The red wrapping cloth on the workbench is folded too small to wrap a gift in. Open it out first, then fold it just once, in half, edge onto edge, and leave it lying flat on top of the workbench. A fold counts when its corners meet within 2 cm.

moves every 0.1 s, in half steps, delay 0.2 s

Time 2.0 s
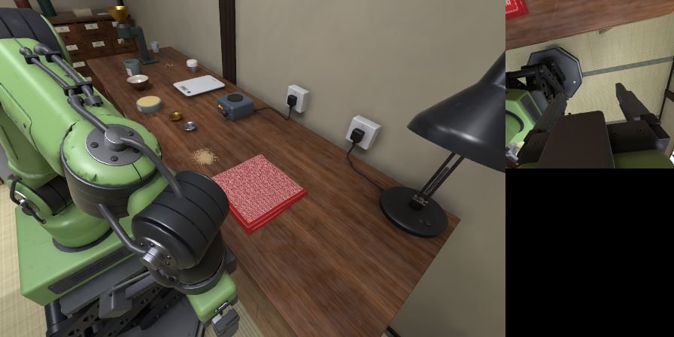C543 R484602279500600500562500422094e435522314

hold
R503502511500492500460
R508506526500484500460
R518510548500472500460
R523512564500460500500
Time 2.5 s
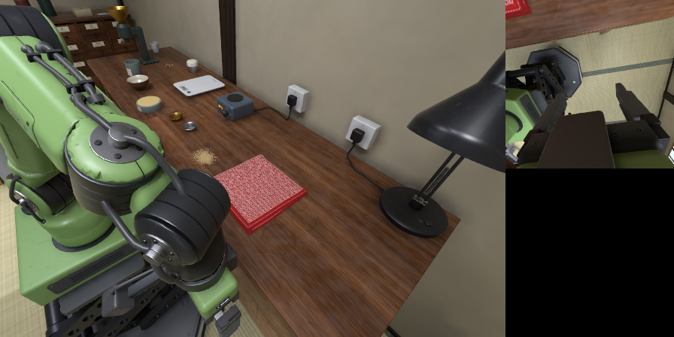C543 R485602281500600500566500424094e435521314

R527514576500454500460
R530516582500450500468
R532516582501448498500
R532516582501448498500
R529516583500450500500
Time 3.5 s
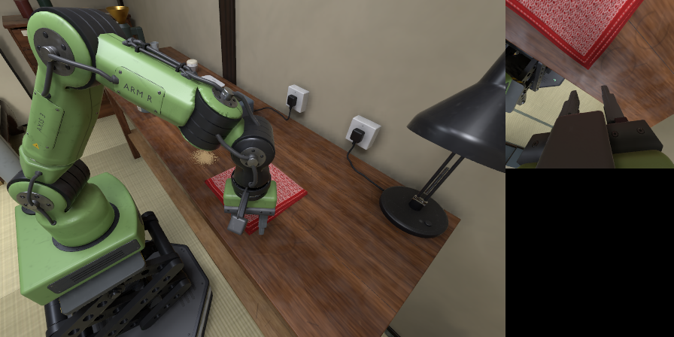C543 R501611321500600499600501501044e443524332

R527514578500452500500
R525514571502456501500
R518510552503468499500
R512506533501478498500
R506502515
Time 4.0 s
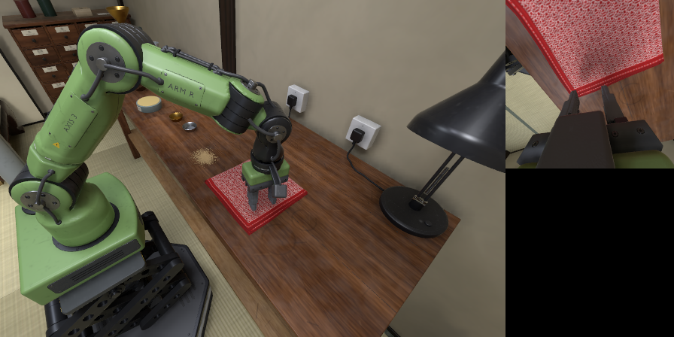C543 R509615342499600500590501544044e450530341

hold
hold
R498496499
hold
R498498499
hold
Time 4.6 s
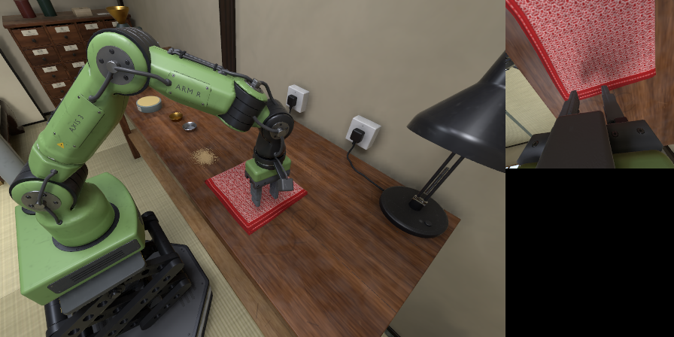C543 R510616345500600500587500549044e451531343

R497496497
hold
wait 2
R498520499
R496540499
R497550497
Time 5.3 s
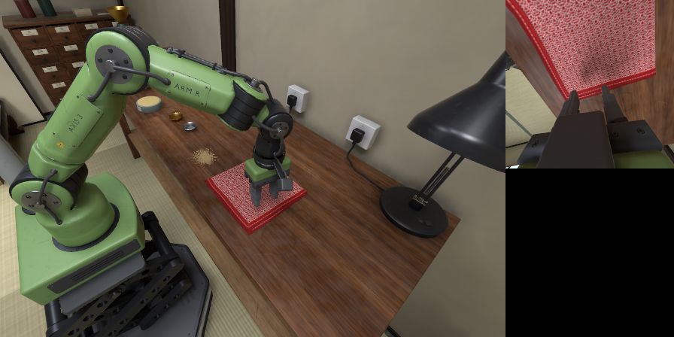C543 R510616345500600500587500549044e451531343

R497544497
R498530499
R498516499
hold
hold
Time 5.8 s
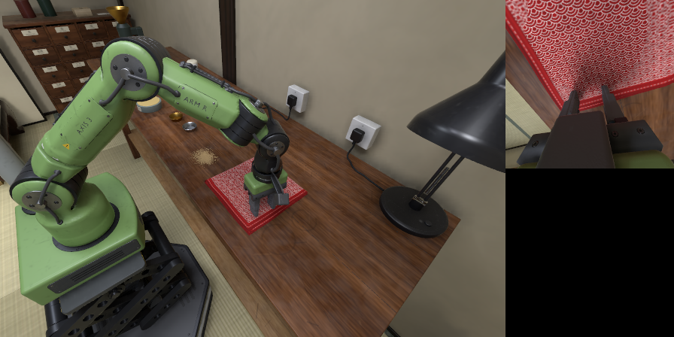C543 R510627344500600500587500549044e454535344

hold
R498504499
R498506499
R498506499
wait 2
R500506494
R501504485
R502504473
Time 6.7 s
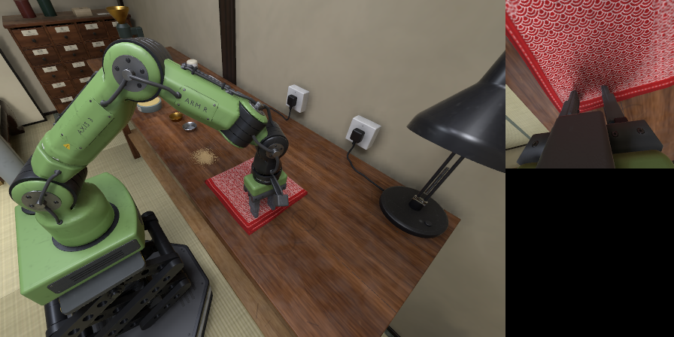C543 R510628344501600500587500549044e454535345

R506502464
R505502460
R506502462
R504502470
R502500480
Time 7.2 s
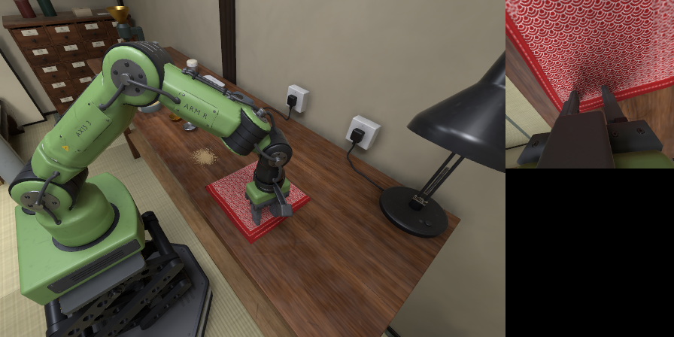C543 R511628337500600500587500549044e455536342

R505484491
R514468502
R539460521
R566466536
R582476546
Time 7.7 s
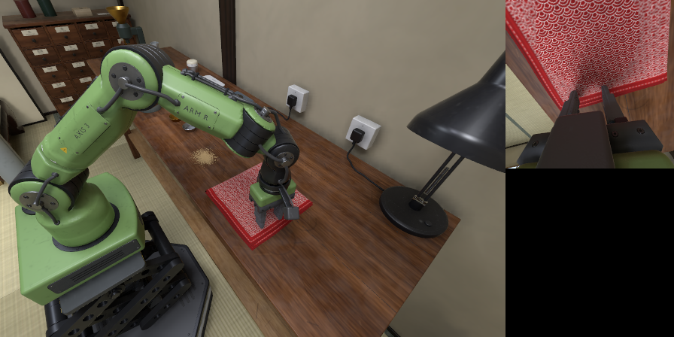C543 R514624335500600500587500549044e456536339

R586482547500498500500
R573486541500500500500e556600502
R557490531e548608514
R533494521e532590513
R511498510
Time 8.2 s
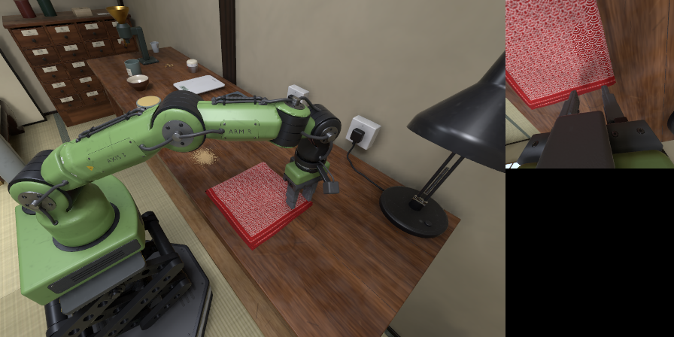C543 R534618346499600499587501550044e469555338

hold
hold
hold
R500512500
R499526502
R499540502
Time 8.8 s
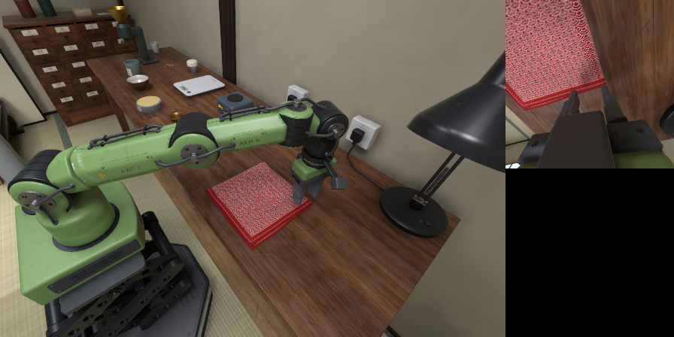C543 R537618348500600500587500549044e473567340

R500542500
R500532500
R498516499501500498495
R496504499
R496504499500500500490
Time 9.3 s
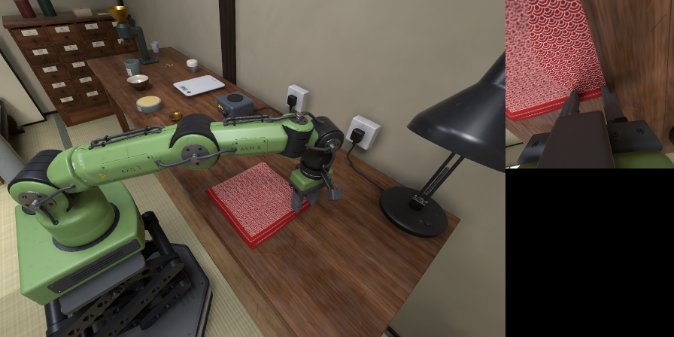C543 R538627349500600500587501550044e473567340

hold
R498502499502500501494
R496502499
R496504499500500500495
R496504499
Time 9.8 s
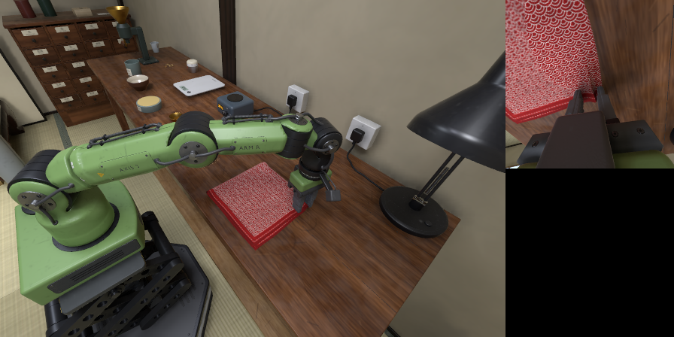C543 R537628348500600500587500549028e473566339

R496504499500500500494
R495504496
hold
R497504497500500500491
R498504499500500500491
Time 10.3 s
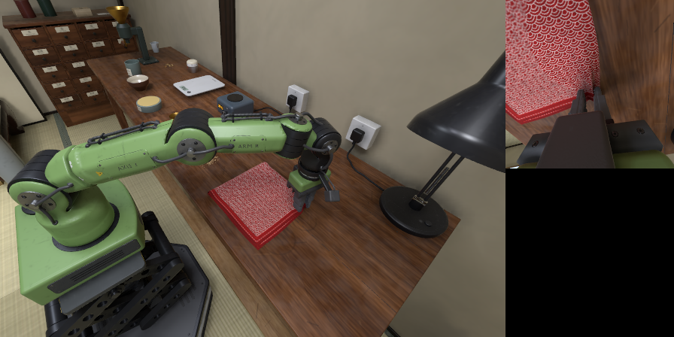C543 R536628348500600500587500550018e472564339

R498504499500500500494
R498504499500500500494
R499504497500500500495
R499504497500500500495
R492498497500500500495
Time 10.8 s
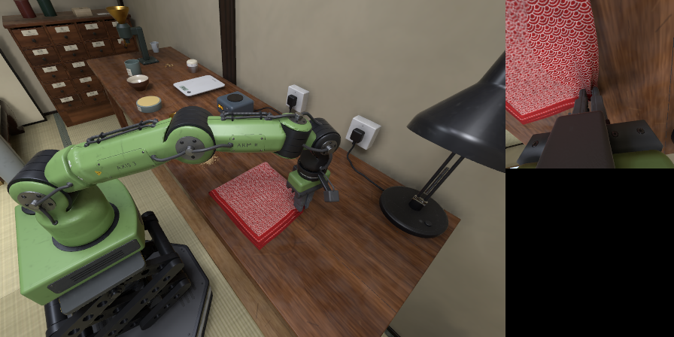C543 R536628348500600500587500550011e472563339

R482486496
R470470496
R458454494
R456452494
R463458496
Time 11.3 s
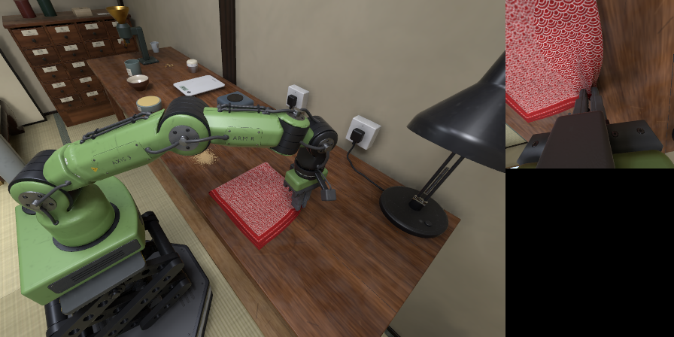C543 R533625348500600500587500550009e469556339

R476474496
R488488498499500502500
hold
hold
hold
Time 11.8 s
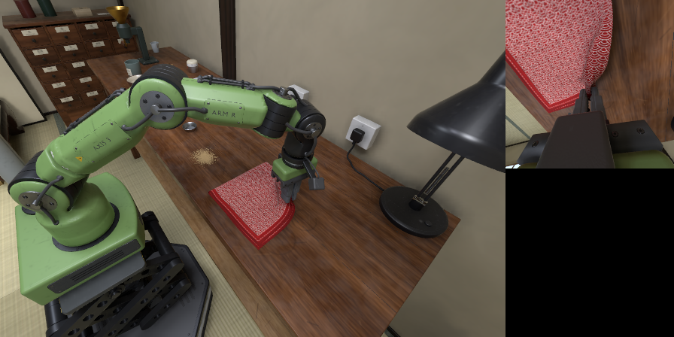C543 R526617347500600500587500550009e463544340

R506504500
R516514501
R532526504
R541534503
R539538502
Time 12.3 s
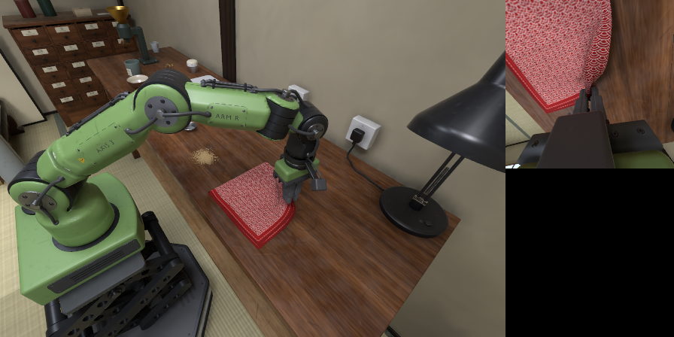C543 R527618347500600500587500550009e464547340

R530534504
R516524501
R504512499500500500510
R498504499
R498504499
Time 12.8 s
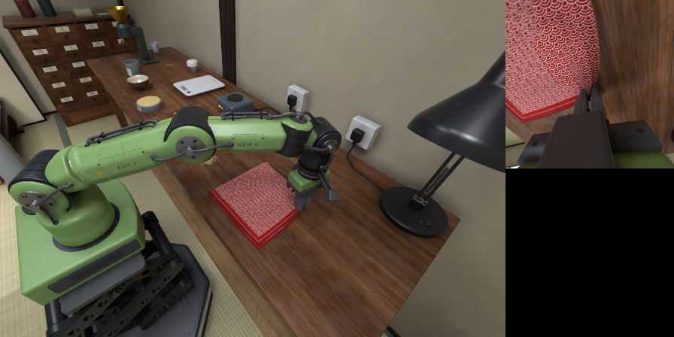C543 R536627348500600500587500550009e472563339

hold
R498502499500500500509
R500502500
R502502501500500500508
R502502501
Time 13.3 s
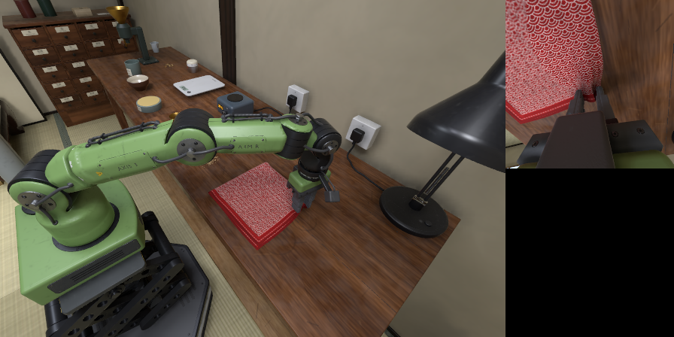C543 R536628348500600500587500550028e472564339

R501502503500500500508
hold
R502502501
hold
hold
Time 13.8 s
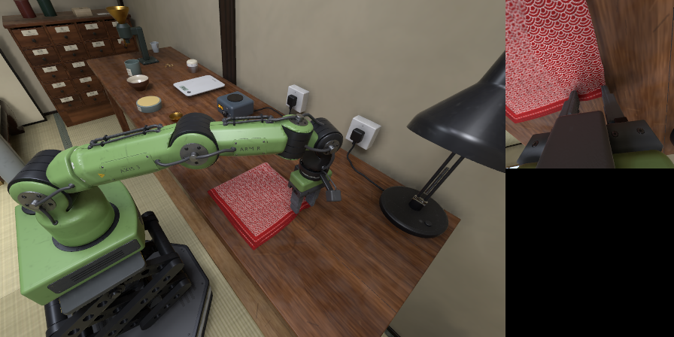C543 R537628348500600500587500550044e473567339

hold
R498484499501502498500
R496466499501508498500
R486458491501524498500
R474464483500542500500
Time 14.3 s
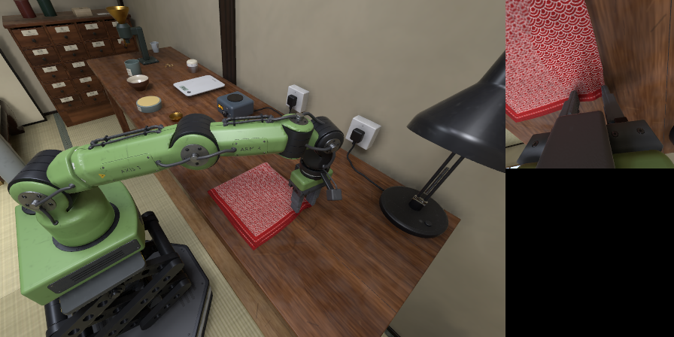C543 R538626348500600500587500549044e473567339

R467474479500554500500
R465486478500560500500
R463490477500562500500
R464492475500564500500
R464490475500564500500
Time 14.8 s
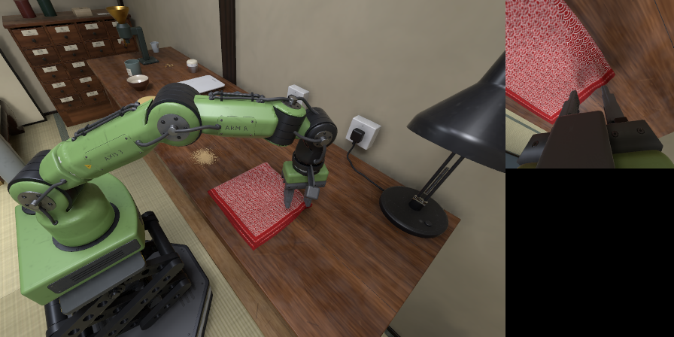C543 R531620344500600500600500507044e467552338

R463490477500562500500
R463490477500562500500
R463492477500562500500
R464492475500562500500
R464490475500564500500e480478472
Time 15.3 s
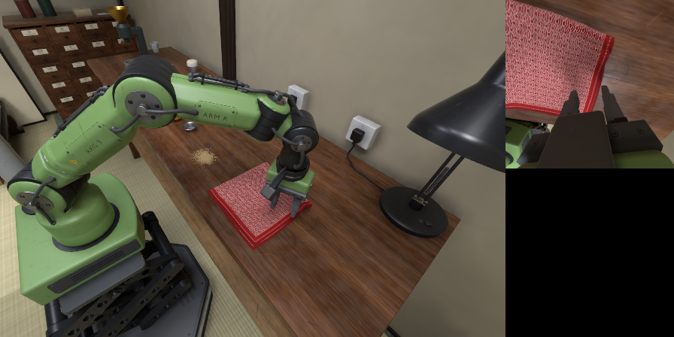C543 R521618338500600500587500450044e460540335

R464490475502564501500e479480468
R463492477501562503500e478480472
R463492477500562500500
R463492477500562500500
R464492475500564500500
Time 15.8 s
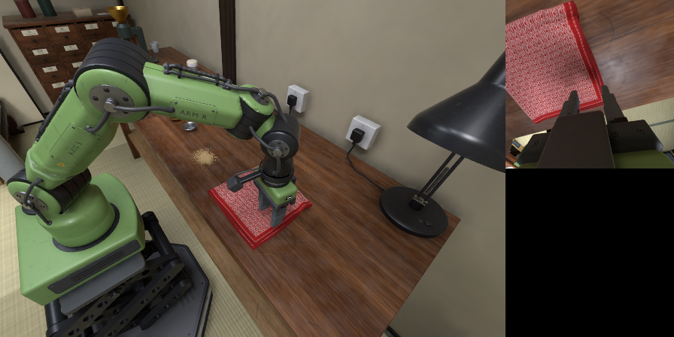C543 R512616332500600500545500411044e453533327

R468490477500562500500
R472492482500550500500
R479494487502534501500
R487496494502518501500
hold
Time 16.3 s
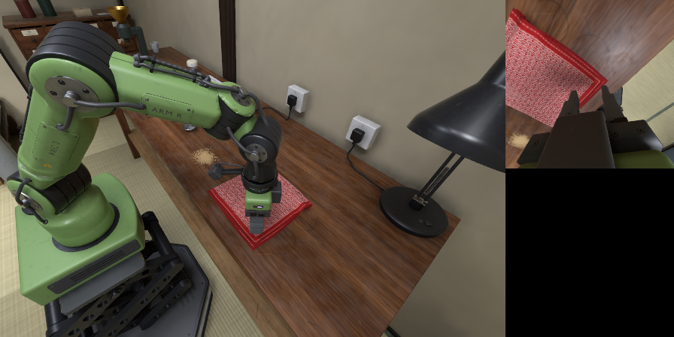C543 R504615326501600500494500400044e447528321

hold
hold
R498516499
R498534499
R498552499
R498558499
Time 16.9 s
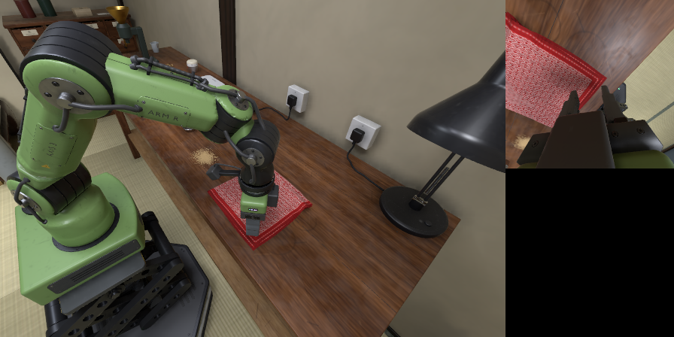C543 R503617326500600500489500401044e446528320

R498544499
R498522499500500500495
R500506500
R500502500500500500490
R499502502
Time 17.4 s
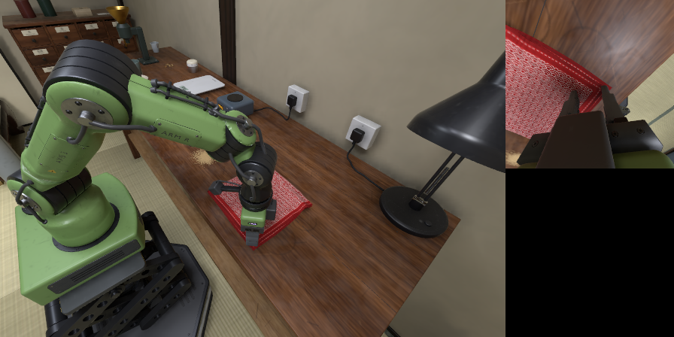C543 R503628326500600500489500401044e451532319

R499502504500500500490
hold
R497502503500500500494
R499502504
R499502504502500501495
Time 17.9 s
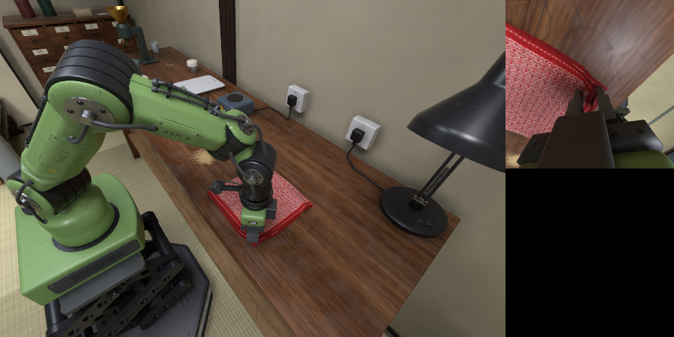C543 R503628326500600500489500401024e451532319

hold
R497502503
R497502503500500500491
R497502503500500500491
R497502501500500500495
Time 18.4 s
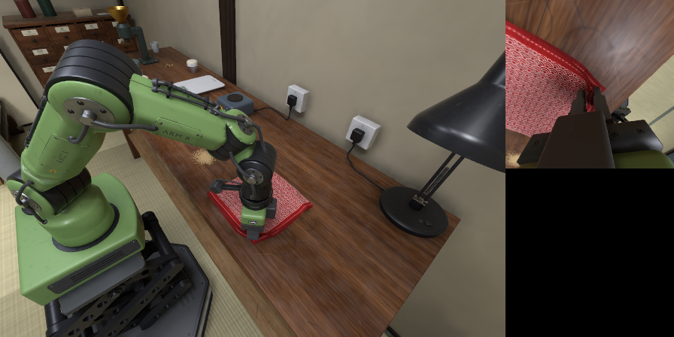C543 R503628327500600500489500401012e451532319

R498502499499498502495
hold
R499502502502500501500
hold
R498502499
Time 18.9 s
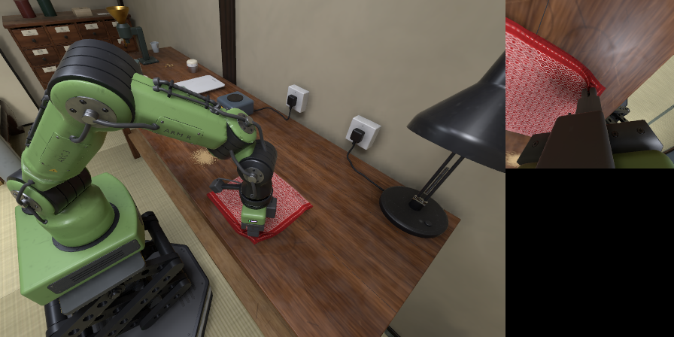C543 R503628327500600499489499401002e451532320

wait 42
R497500501
R492490506
R485476512
R480458516
R476444522
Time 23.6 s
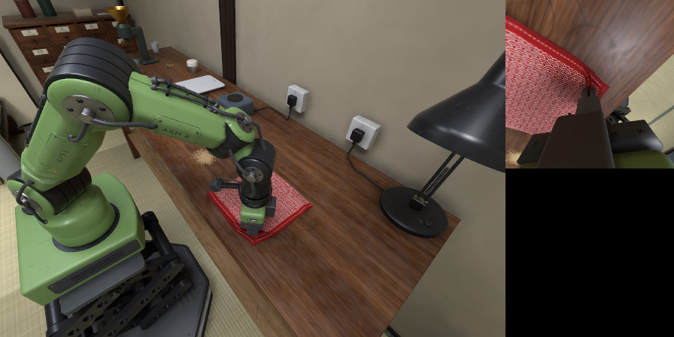C543 R502627328500600500489500401002e451532319

R475440523
R475442523
R479452520
R483464513
R490480505
